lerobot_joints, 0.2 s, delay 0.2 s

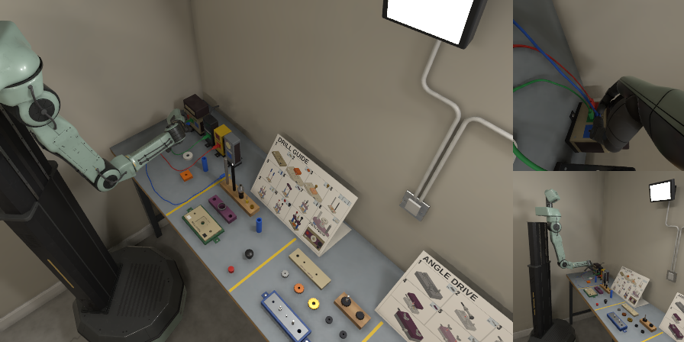R joints -53 7 82 55 -49 -115, 329 549 95, 38 59 -71, -68 70 21, 0, tips 22 42 128, 25 68 131, 8 55 74, -13 52 66. Torso joints 825. Base. Camera 741 -776 1379, -4 63 -77, 100 6 0
{"j1.pos": -52.5, "j2.pos": 6.5, "j3.pos": 82.4, "j4.pos": 55.3, "j5.pos": -49.5, "j6.pos": -114.8, "grip.pos": 0, "thumb_x.pos": 22.3, "thumb_y.pos": 42.2, "thumb_z.pos": 128.2, "index_x.pos": 25.3, "index_y.pos": 67.9, "index_z.pos": 131.0, "middle_x.pos": 8.3, "middle_y.pos": 54.6, "middle_z.pos": 74.1, "ring_x.pos": -13.5, "ring_y.pos": 52.3, "ring_z.pos": 66.2, "t1.pos": 825.5, "forward.pos": 0.0, "left.pos": 0.0, "turn_left.pos": 0.0}

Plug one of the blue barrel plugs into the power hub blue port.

{"j1.pos": -52.5, "j2.pos": 6.8, "j3.pos": 82.0, "j4.pos": 55.4, "j5.pos": -49.5, "j6.pos": -115.3, "grip.pos": 0, "thumb_x.pos": 23.6, "thumb_y.pos": 50.4, "thumb_z.pos": 124.8, "index_x.pos": 26.8, "index_y.pos": 58.9, "index_z.pos": 125.3, "middle_x.pos": 8.3, "middle_y.pos": 54.6, "middle_z.pos": 75.1, "ring_x.pos": -14.0, "ring_y.pos": 52.3, "ring_z.pos": 66.8, "t1.pos": 825.5, "forward.pos": -0.1, "left.pos": 0.0, "turn_left.pos": 0.0}
